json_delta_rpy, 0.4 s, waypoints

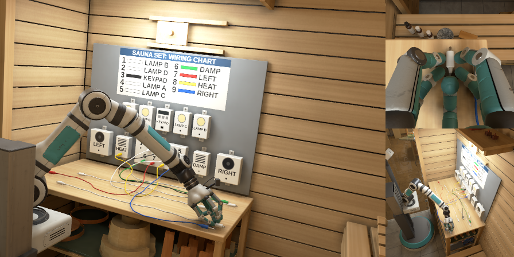R 452 -543 21, 0 -67 -74, -59 60 -54, 25, tips 0 -24 147, 24 -8 147, 10 14 147, 13 -17 93, -15 -5 147. Base. Camera -893 -927 609, 92 35 -17, 37 -92 11

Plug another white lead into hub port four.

{"arm": {"position": {"x": 0.4, "y": 0.7, "z": -3.1}, "rotation": {"roll": -0.1, "pitch": -0.1, "yaw": 0.1}, "thumb": {"thumb_x": 0.0, "thumb_y": -0.9, "thumb_z": 0.8}, "index": {"index_x": 0.2, "index_y": 0.2, "index_z": 0.3}, "middle": {"middle_x": 0.6, "middle_y": 0.7, "middle_z": 0.0}, "ring": {"ring_x": 0.0, "ring_y": 0.0, "ring_z": 0.4}, "little": {"little_x": 0.1, "little_y": 0.1, "little_z": 0.0}}}
